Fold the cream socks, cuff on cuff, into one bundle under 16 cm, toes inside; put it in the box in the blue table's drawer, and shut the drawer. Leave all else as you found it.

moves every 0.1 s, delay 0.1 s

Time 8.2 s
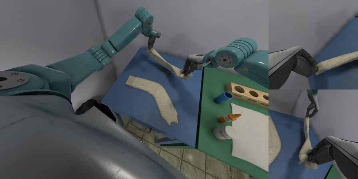C557 R571589335500600500492500600000t515539625i523550626m504549626e607536245 L526588393500600500452501412000t516459623i521445625m504445624e456567335

R487483464500493500500 L480483461500494501500
R487492461499494500500 L479491459500494501500
R487498460499494500500 L478498458499495500500
R487503463499494501500 L478501459499495500500
R490512473499496501500 L481505463499495500500
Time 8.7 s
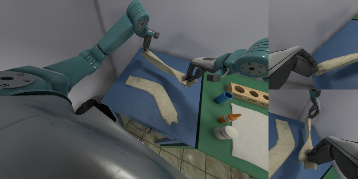C557 R564582317501600501481499598000t515539625i523550626m504549626e613534235 L516582374500600501460501409000t516459623i521445625m504445624e446572333

R493521484499498500500 L484511468499496501500
R492526489 L488520479
R489527487 L490527487
R485526484 L488529486
R484525482 L484528482
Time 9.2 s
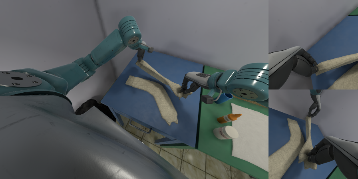C557 R559592307500600500477500597000t515539625i523550626m504549626e616539231 L509590360500600501465501406000t516459623i521445625m504445624e437578328

R483525482 L482527480
R483525482 L481527480499500500500e471506484
R483525482 L482527480e470504484
R483525482 L482527480
R484523483 L483526481
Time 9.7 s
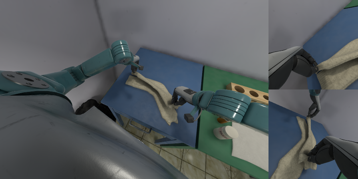C557 R550607297500600500477500597000t515539625i523550626m504549626e614551230 L499606349500600500465500406000t516459623i521445625m504445624e420583317

R486520485 L484523483
R489510492499499500500 L488520487
R490500500499497500500 L492515491
R492486509498496499500 L496509496
R491476516497495499500
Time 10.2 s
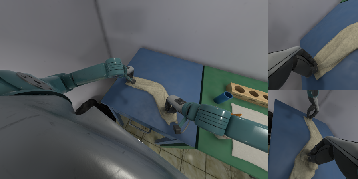C557 R544613292500600499476501597000t515539625i523550626m504549626e612555231 L492615343500600500465500406000t516459623i521445625m504445624e412584312

R489471524497494499500
R487472530497494499500
R485477535497493499500
R483484538497493498500
R482496540497493498500
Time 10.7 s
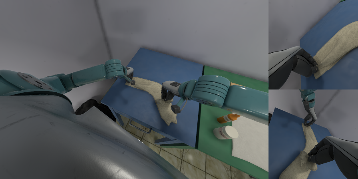C557 R538600305503600494465507594000t515539625i523550626m504549626e606544245 L492616342500600500465500406000t516459623i521445625m504445624e412584311

R482507540496493499500
R483516539497493499500
R485521536497493499500
R487525530498494499500
R490526523498495499500
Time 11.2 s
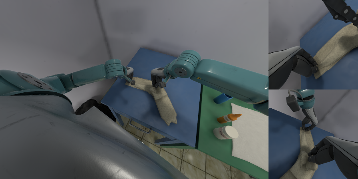C557 R528605327507599487453515587000t515539625i523550626m504549626e586546262 L492616342500600500465500406000t516459623i521445625m504445624e412584311

R493523516499496499500
R496517511499497499500t502517494
R498510506
hold
hold
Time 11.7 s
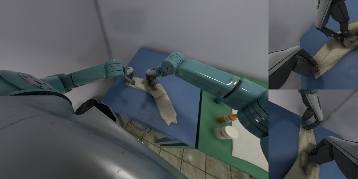C557 R525614333509598485448518584000t515539625i523550626m504549626e579550265 L492616342500600500465500406000t516459623i521445625m504445624e412584311

hold
Rt502514495i498491497m500498498 L500501500t500495498i500505498m500501500
R500499500t501502498i499503500m500508500 Lt500505500i500496500m500493501
R500497500t500487499i500516500m500517500 Lt499516502i501486501m500486502
R500495500t501482499i500521500m500522501 L500500500500500499500t499520502i500483501m500483501
R500488500501502500500t501482500i499520500m500515500 L499497500499500496500i500486501
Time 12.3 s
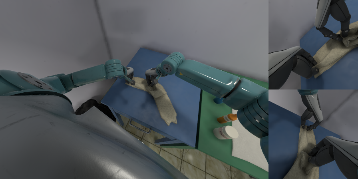C557 R525613333509598485448517584008t515535624i522556627m504560625e579550265 L492616342500600500465500406015t515467624i521438625m504436625e412584311

R501481498502503501500t500490500i499512499m500508500 L498495501497500493500i500490500m500491500
R506476488503506501500t500497500i499504499 L498492501496500489500i500496500m500496500
R512477475504508502500 L498490501495499485500i500499500m500499500
R518486463504509502500 L497489501494499483500i500501500m500502500
R522496456504509502500 L496491502494500483500
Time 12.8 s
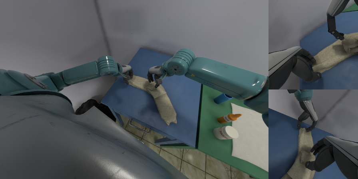C557 R529603326506599490456512589035t515521624i521572625m504571626e587545262 L492613342518598493465500406039t515479625i521426625m504425625e404580309

R523502453503509502500 L495493505494500483500i500501500e473477489
R522503452503509502500 L494495506494500483500
R522502452503508501500 L493497508493500483500
R522503453504508501500 L492499509494500483500
R520511457503508502500 L491499510494500483500
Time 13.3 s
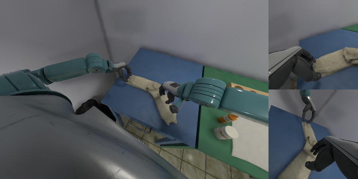C557 R540603302502600497471503596035t515521624i521572625m504571626e607545243 L490609345547586482465499406038t515480625i521427625m504427625e391569303

R516520463502506502500 L491500509494500484500
R510526478501504500500 L493501508495499487500
R504528491 L495501507497499490500
R500524499 L497500504
R500517500 L499500502
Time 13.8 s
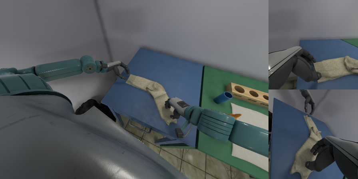C557 R546615290500600500479500598035t515521624i521572625m504571626e614554228 L487609349566571476466500406038t515480625i521427625m504427625e386563299

R500508500
hold
R500503500m500501500
Ri500500501
Rt500501500
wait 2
Lt500503501i500495501m500504498
Ri500501500 L500500500t500513502i498484502m500517487
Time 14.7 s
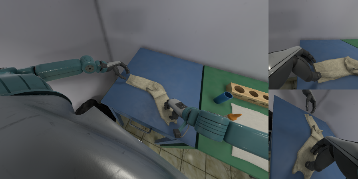C557 R546617290500600501479499598035t515521624i521571626m504571625e614556228 L487609349566571476466500406038t515480625i521426626m504428625e386563300

Rm500501500 Lt500523501i496477501m501528467
Lt501527498i495474497m502524458
Lt500521496i496482496m502512464
Ri500501500m500501501 Lt500512497
Lm500500492
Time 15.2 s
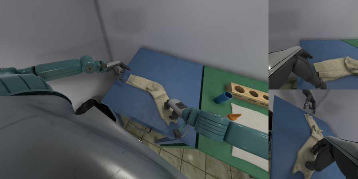C557 R546617290500600501479499598035t515521624i521571625m504572625e614556228 L487609349566571476466500406067t515509624i516398625m506457579e386562299

Rt500502500m500501501 Lm500500497
Rt500503500i500499500m500499500 Lt500493502i500502501
R500503501t500505500i500496500m500495500 Lt501488502i500508502
R500503503t500505500i500495500 Lt500489501i500511501
R499503504t500505500m500495500 Lt500489500i500512501
R499503504t500505500i500495500m500495500 Lt500491500i500511500
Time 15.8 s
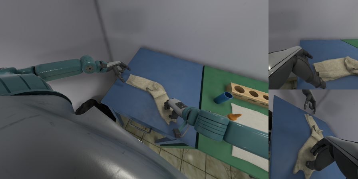C557 R546617290500600501479500598029t515524624i521569625m504568625e613556229 L487609349566571476466500406058t515502625i515402626m506457574e386562299

R499503504i500495500m500495500 Lt500490500i500512500
R500503504t500505500i500496500m500495500 Lt500488500i500511500
R500503503t500505500i500496500m500495500 Lt500490500i500511500
R499503503t500505500i500496500m500495500 Lt500491500i500511500
R499503504t500505500i500496500m500495500 Lt500492500i500505500
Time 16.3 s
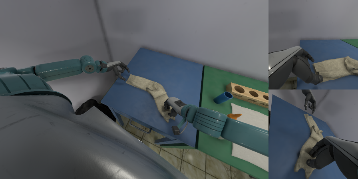C557 R545617292500600500479500598017t515529625i521562625m504561625e613556230 L487609349566571476466500406034t515487625i515420626m506457574e386562299

R500503504t501506500i500496500m500495500 Lt500498500i500504500
R500503503i500496500m500495500 Lt500498500
R500503502t500506499i500496500m500495500 Lt500499499i500504499
Rt500507499i500496500m500495500 Lt500494499i500508499m500500498
R500503501i500496501m500495500 Lt500499500i500501500m500499500
